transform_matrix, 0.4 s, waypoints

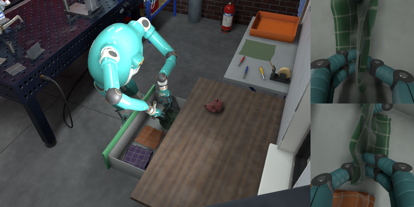R 417 -207 656, 23 49 -84, 93 16 34, 0, tips 0 -8 144, 12 7 145, -12 6 144. L 417 -97 659, 28 -26 -92, -95 8 -31, 1, tips 0 8 143, 12 -10 145, -12 -9 145. Base. Camera 973 -1387 2078, -32 64 -70, 91 41 -4
right matrix: -0.303 0.926 0.226 0.417 0.856 0.159 0.492 -0.207 0.420 0.342 -0.841 0.656; gripper: 0.000; thumb: 0.000 -0.008 0.144; index: 0.012 0.007 0.145; middle: -0.012 0.006 0.144
left matrix: -0.150 -0.948 0.280 0.417 -0.963 0.076 -0.259 -0.097 0.224 -0.309 -0.924 0.659; gripper: 0.001; thumb: 0.000 0.008 0.143; index: 0.012 -0.010 0.145; middle: -0.012 -0.009 0.145
base: 0.000 0.000 0.000

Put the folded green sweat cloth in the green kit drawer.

right matrix: -0.267 0.951 0.158 0.394 0.856 0.158 0.493 -0.206 0.443 0.267 -0.856 0.637; thumb: 0.000 0.011 0.133; index: 0.012 -0.006 0.138; middle: -0.012 -0.006 0.139
left matrix: -0.129 -0.972 0.197 0.394 -0.963 0.076 -0.259 -0.096 0.237 -0.223 -0.946 0.641; gripper: 0.000; thumb: 0.000 -0.010 0.134; index: 0.012 0.005 0.138; middle: -0.012 0.006 0.138
